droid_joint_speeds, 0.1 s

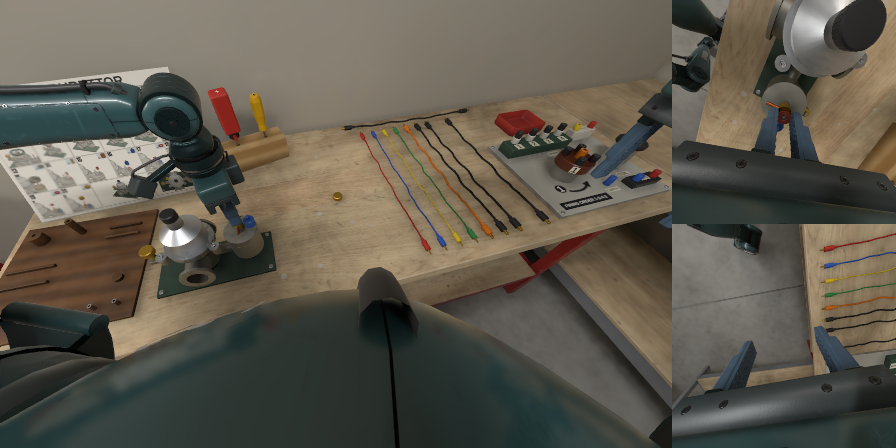R joints 118 71 -96 116 -72 105 -70, 366 -318 1102, -1 0 -100, 89 45 -1, 75. L joints 101 64 -106 125 91 -82 9, 368 247 951, 2 -1 -100, 78 62 0, 16. Torso joints 396. Base. Head 8 53. Camera 103 11 1316, 60 9 -80, 15 -99 0

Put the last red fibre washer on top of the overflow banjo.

[0.00, 0.00, 0.00, 0.00, 0.00, 0.00, 0.00, 0.32, -0.12, -0.02, -0.05, -0.01, -0.13, 0.10, 0.02, 0.88, 0.000, 0.000, 0.000, 0.00, 0.00, 0.00]
